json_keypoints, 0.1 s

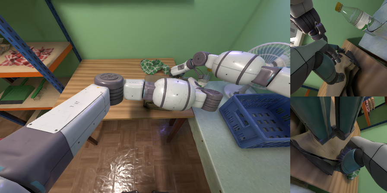R 846 -232 835, 47 -7 -88, 2 100 -6, 0, tips 25 44 155, 30 65 155, 11 61 155. L 686 -236 866, 42 44 -79, -91 23 -36, 41, tips 22 -27 153, 30 -88 155, 6 -89 154. Base. Head 0 52. Camera 212 0 1385, 62 0 -78, 0 -100 0
{"right": {"points": [789.9, -224.4, 940.8, 846.0, -242.5, 835.9, 846.5, -222.5, 834.6], "thumb": [25.3, 43.9, 154.7], "index": [29.7, 64.8, 155.4], "middle": [10.7, 61.4, 155.1]}, "left": {"points": [635.2, -289.2, 961.3, 658.4, -229.1, 855.6, 713.6, -243.0, 877.3], "thumb": [21.8, -27.2, 153.0], "index": [29.6, -88.4, 154.8], "middle": [5.6, -88.7, 154.3]}, "base": [0.0, 0.0, 0.000], "head": [0.001, 0.902]}

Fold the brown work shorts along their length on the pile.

{"right": {"points": [789.8, -224.4, 940.5, 845.9, -242.6, 835.5, 846.4, -222.7, 834.2], "thumb": [25.8, 84.8, 136.5], "index": [28.5, 38.6, 143.4], "middle": [7.0, 48.8, 148.1]}, "left": {"points": [625.7, -287.7, 987.5, 649.2, -227.1, 882.1, 704.0, -241.0, 903.7], "thumb": [21.7, -26.9, 153.0], "index": [29.7, -89.0, 154.4], "middle": [6.0, -89.2, 154.2]}, "base": [0.0, 0.1, 0.000]}
